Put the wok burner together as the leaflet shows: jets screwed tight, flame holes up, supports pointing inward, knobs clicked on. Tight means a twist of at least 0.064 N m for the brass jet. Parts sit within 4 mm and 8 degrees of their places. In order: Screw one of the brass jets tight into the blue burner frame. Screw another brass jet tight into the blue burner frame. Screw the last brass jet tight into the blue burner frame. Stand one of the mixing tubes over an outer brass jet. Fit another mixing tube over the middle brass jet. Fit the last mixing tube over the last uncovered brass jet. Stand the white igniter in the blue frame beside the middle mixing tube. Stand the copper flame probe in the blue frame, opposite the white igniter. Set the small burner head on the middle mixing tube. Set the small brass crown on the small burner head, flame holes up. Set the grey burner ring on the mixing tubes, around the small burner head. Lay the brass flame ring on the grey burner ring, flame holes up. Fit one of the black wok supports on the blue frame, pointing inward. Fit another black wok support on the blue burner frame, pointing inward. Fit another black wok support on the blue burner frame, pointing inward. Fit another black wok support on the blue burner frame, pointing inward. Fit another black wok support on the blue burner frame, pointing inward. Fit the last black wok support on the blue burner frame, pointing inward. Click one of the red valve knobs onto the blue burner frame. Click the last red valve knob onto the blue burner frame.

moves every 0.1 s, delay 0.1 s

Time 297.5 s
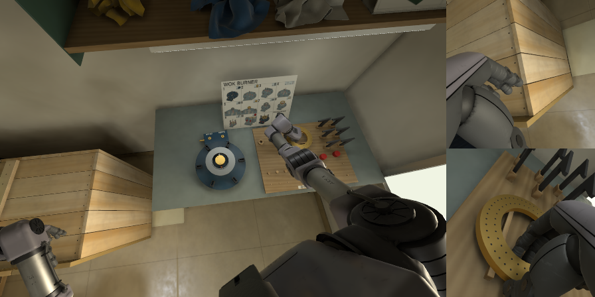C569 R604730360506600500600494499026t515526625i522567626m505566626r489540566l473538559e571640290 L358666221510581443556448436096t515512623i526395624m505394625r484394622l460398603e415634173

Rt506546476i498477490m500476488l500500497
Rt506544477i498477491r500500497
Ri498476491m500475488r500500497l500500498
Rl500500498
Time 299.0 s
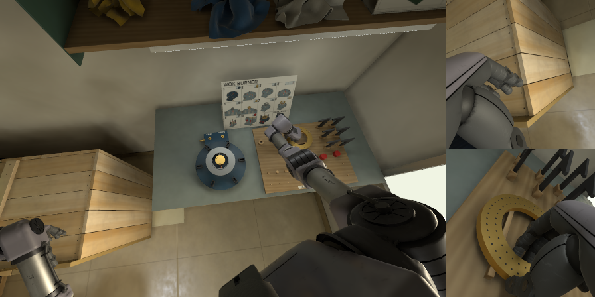C569 R604730360505600500600495499022t514529624i522566625m505566625r488542556l472540551e571640290 L358666221510581443556448436096t515512623i526395624m505394625r484394622l460398603e415634173

R500491499
R495486498500494500500
R485483496501485500500
R474484491500476500500i498474490m500474487
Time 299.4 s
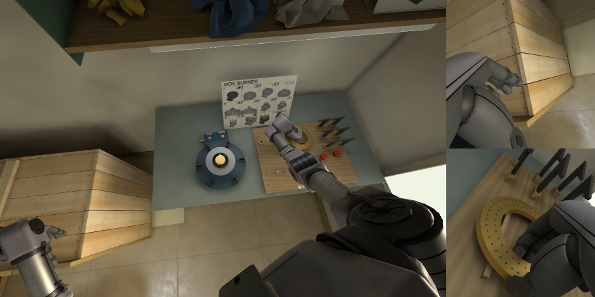C569 R603727359505600500600495502022t514529624i522567626m505567626r488543556l472540550e575643285 L358666221510581443556448436096t515512623i526395624m505394625r484394622l460398603e415634173

R466484487500469500500
R462484487500465500500
R461486486500463500500
R460487487500463500500
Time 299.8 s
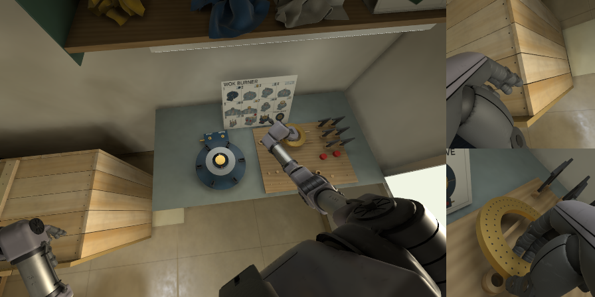C569 R590720354504600501590496543022t514529624i522567626m505567626r488543556l472540550e583650266 L358666220510581443556448436096t515512623i526395624m505394625r484394622l460398603e415634173

R460487487500463500500
R460487488500463500500t508542478i498474489
R461487488500463501500
R460487487500462501500
